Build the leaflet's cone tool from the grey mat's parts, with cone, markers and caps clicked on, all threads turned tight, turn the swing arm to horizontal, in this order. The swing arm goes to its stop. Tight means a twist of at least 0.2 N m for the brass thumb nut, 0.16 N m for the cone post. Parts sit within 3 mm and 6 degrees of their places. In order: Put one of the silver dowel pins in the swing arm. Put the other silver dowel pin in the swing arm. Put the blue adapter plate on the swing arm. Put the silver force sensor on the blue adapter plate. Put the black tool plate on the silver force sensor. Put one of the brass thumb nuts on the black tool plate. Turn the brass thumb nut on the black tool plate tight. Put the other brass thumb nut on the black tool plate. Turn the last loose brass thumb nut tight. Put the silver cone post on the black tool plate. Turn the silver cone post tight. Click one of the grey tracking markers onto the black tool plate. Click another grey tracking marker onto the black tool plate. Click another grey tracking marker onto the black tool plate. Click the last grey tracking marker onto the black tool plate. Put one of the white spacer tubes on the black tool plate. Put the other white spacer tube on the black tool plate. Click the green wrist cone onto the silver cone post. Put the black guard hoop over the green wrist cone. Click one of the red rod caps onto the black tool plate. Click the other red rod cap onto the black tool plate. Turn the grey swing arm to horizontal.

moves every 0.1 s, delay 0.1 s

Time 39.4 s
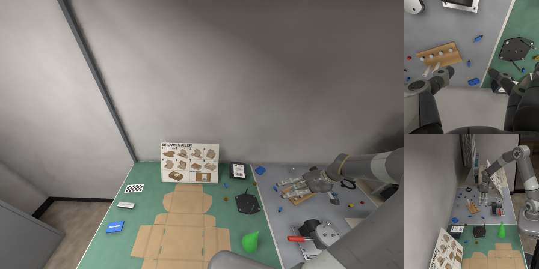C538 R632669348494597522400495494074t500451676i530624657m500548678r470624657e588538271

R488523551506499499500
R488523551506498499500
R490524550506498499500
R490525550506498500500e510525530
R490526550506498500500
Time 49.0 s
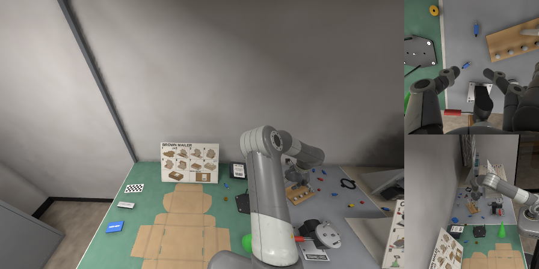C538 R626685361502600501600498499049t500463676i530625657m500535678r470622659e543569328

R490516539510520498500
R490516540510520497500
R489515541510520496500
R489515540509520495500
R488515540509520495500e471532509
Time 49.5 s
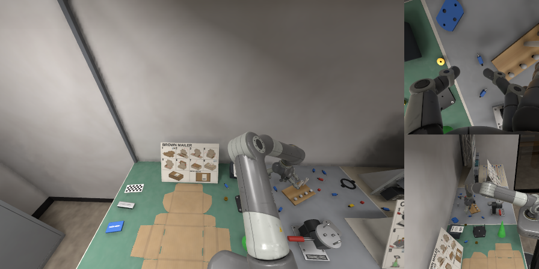C538 R620694383509598516592498460049t500463676i530625657m500535678r470622659e535581334

R488514540509520494500
R488513540508520493500
R488511538508519493500
R490511535507517494500
R492511530505514494500
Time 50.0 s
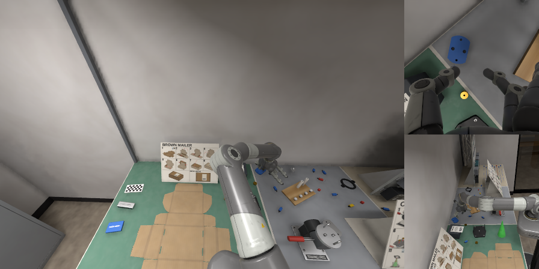C538 R615702403524595522572497431049t500463676i530625657m500535678r470622659e520600338

R496512522504510495500
R499511515503506497500
R501507508
R502502503501500499500
hold
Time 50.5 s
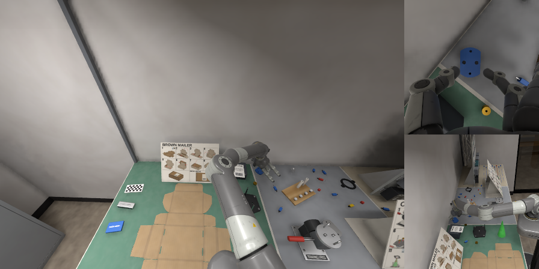C538 R612708416536591522556498417049t500463676i530625657m500535678r470622659e517614339

R500499499
R500500500
R502505502
R505510504
R506513504
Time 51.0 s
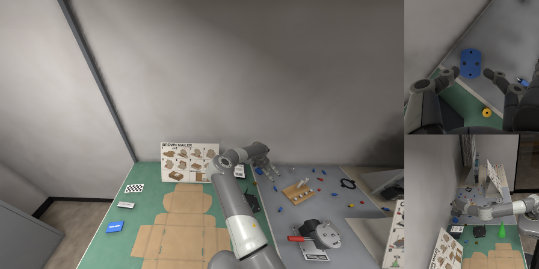C538 R613709416536591522557498418049t500463676i530625657m500535678r470622659e517615340

R505513504
R505513503
R504512503
R503510503
R502506502
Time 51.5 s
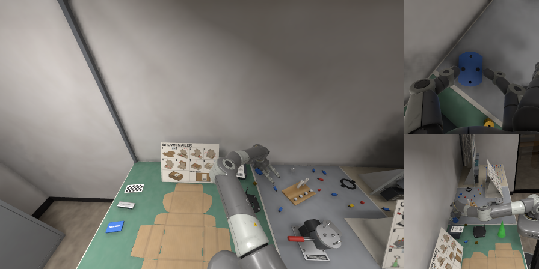C538 R616716418536591522556497417049t500463676i530625657m500535678r470622659e522620341

R502503501
Re498504499
R500500500
Rt500504500m500496500r500503497
Rt500512500m500489500
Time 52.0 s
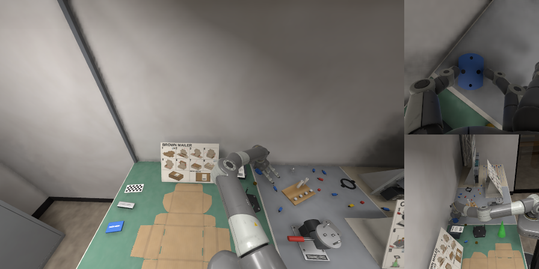C538 R617718419536591522557498418049t500463676i530625657m500535678r470622659e523622341

Rt500512500m500489500
Rt500501500m500499500r500503497
Rt500507497i500496503m500486495r500501499
Rt500516493i500493506m500472488r500498502
Rt500523490i500493506m500463483r500494504
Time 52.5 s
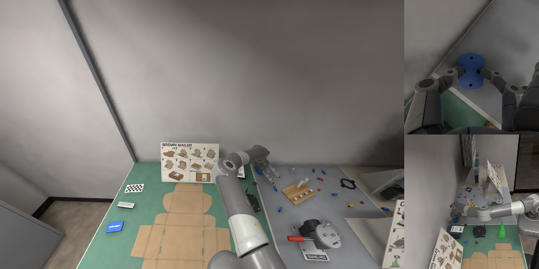C538 R617718419536591522557498418034t500471676i530624657m500528678r470621661e523622341

Rt500521492i500492506m500467486r500492506
Rt500515495i500492506m500475491r500492506
Rt500509497i500492506m500483494r500492505
Rt500508497i500492505m500485495r500492505
R500500500i500492505r500493504
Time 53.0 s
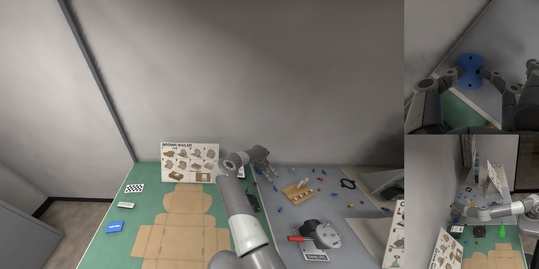C538 R617718419536591522557498418033t500471675i530612667m500528677r470611668e523622341

R500499500i500492505r500492504
R500497500i500492505r500493504
R500495500i500492504r500494503
R500495500r500495502
R500494500
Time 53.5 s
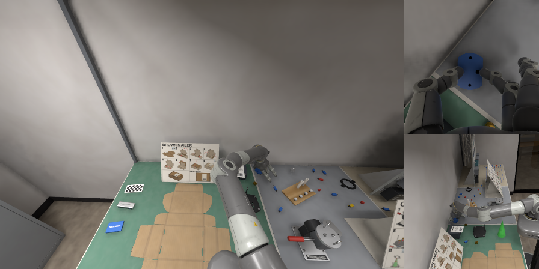C538 R616717419536591522557498418033t500471675i530600674m500527677r470600674e523621341

R500493499i500497501r500496501
R500491499t500511496m500481493r500498501
R501489499t500514495m500477491
R501483497500499500500t500517494m500473489
R502477492500498500500t500520493m500469487e494485498
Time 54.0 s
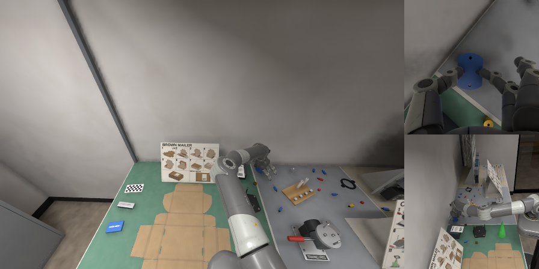C538 R617713419536591522557498418033t500471675i530595676m500527677r470595676e522618341

R504472483500495500500t500522492m500466485e493473496
R507469474500492500500t500523491m500464484e494462494
R508467464500491500500
R507468456499490500500
R506469452499489500500
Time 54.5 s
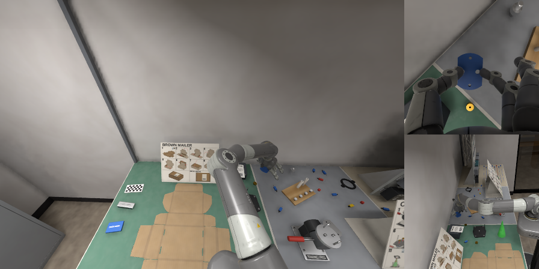C538 R619698407534590527566498424033t500471675i530595676m500527677r470594676e518601338

R506470450499489500500
R505472450499490501500e507452480
R505473449499490501500e509455478
R506474449499490500500
R508474448499490500500
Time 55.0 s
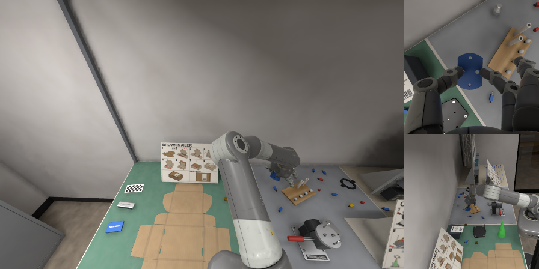C538 R621681380527590533580498440033t500471675i530595676m500527677r470594676e521572327

R510475447499490501500
R511476447499490501500
R512478447499489501500e525465470
R513480447499489501500e527469470
R516483446499489500500e530472469
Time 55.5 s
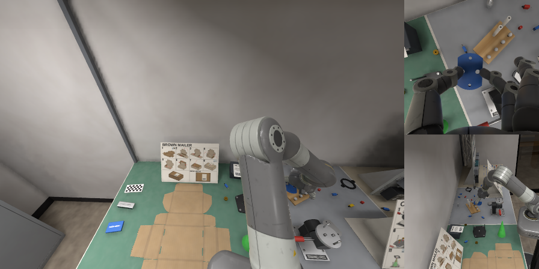C538 R626668351520590538590497457033t500471675i530595676m500527677r470594676e532549310

R517485445500489500500e531475468
R518487445500489501500
R519489446499489501500
R519491447499490500500
R518493449499490500500
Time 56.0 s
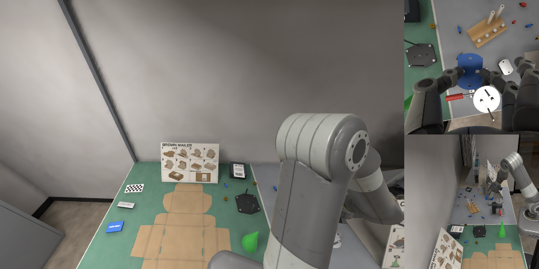C538 R634661321512590541597498478033t500471675i530595676m500527677r470594676e549536292

R516496455499491501500
R514500463499493501500
R510506474499495500500
R506509483499497500500
R502506492
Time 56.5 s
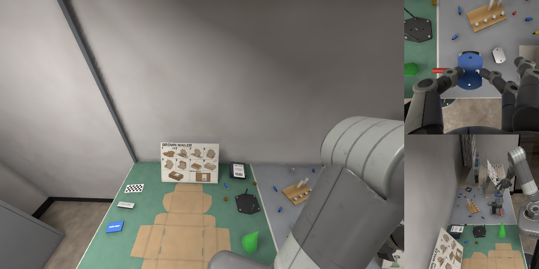C538 R641660299505590542600498493033t500471675i530595676m500527677r470594676e563534285

R501502497t500521492i500499501m500467486
Rt500522492m500466485
Rt500523491m500464484
R500500501
R500502502
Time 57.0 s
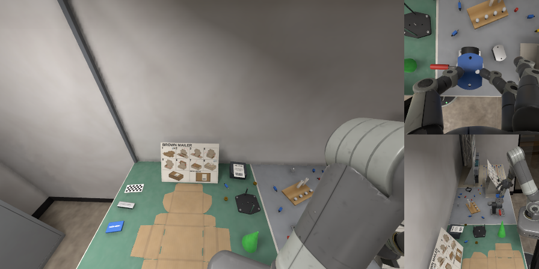C538 R642662297504591542600498494033t500471675i530594677m500527677r470594676e566535285

R500503502501500500500
R501505501
R501506500
R500506500
R499505500
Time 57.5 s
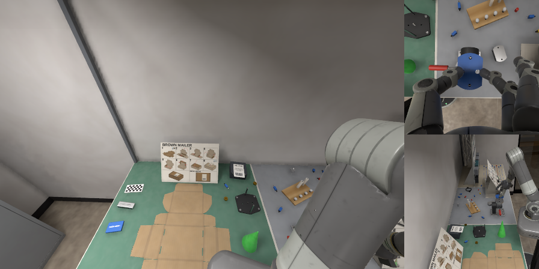C538 R642664298504590543600498494033t500471675i530594677m500527677r470594676e567536287

hold
hold
R500500500
hold
hold
R500504500e502504506
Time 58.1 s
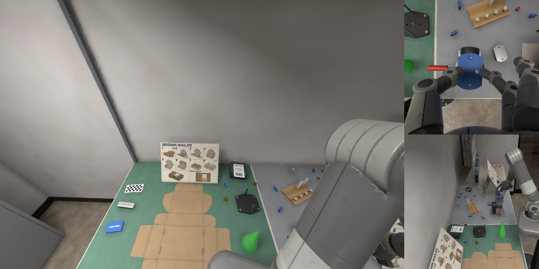C538 R642665297504590543600498494033t500471675i530594677m500527677r470594676e568537287

R500509500
R500512500
R500513500
R500514500
R500514500
